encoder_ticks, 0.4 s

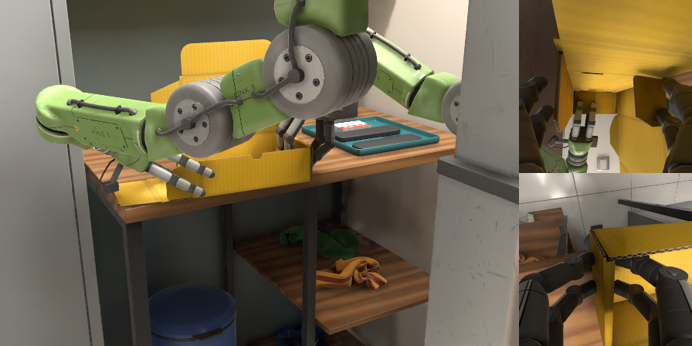R joints -18 -16 56 75 59 -130 -16, 476 -19 839, 12 25 -96, 7 96 26, 15, tips 18 -17 144, 18 15 144, -18 14 144, -18 -16 145. L joints 30 -3 57 37 109 -140 -139, 501 213 839, 11 -83 -55, 99 12 0, 123, tips 19 69 147, 18 -70 146, -18 -69 147, -18 69 147. Torso joints 665. Base. Camera -495 560 1183, 85 -43 -32, -45 -89 -1
1847,1867,2685,2902,2719,567,1861,15,18,-17,144,18,15,144,-18,14,144,-18,-16,145,2385,2008,2694,2472,3285,459,469,123,19,69,147,18,-70,146,-18,-69,147,-18,69,147,665,0,0,2048

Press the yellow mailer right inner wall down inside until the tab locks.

1846,1864,2686,2905,2719,567,1860,0,18,2,136,18,-13,130,-18,-13,130,-18,15,129,2384,2009,2694,2471,3285,458,469,123,19,69,147,18,-70,146,-18,-69,147,-18,68,147,665,0,0,2048
